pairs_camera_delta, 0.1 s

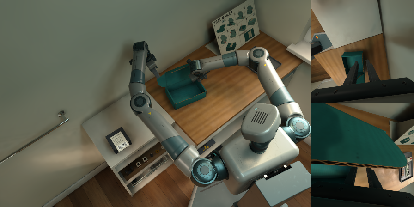R 322 -165 1686, 33 18 93, 82 -55 -18, 34. L 6 -185 1576, 34 46 82, -45 -69 57, 30. Base. Camera 1455, -9 -54 -84

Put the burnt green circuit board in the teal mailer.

R: position x=+43 y=-11 z=-24 rotation rx=-1.1 ry=-7.5 rz=+8.0 | L: position x=+0 y=+2 z=-1 rotation rx=+1.9 ry=-1.0 rz=+5.2 | base forward=+0 left=+0 turn_left=+0.0
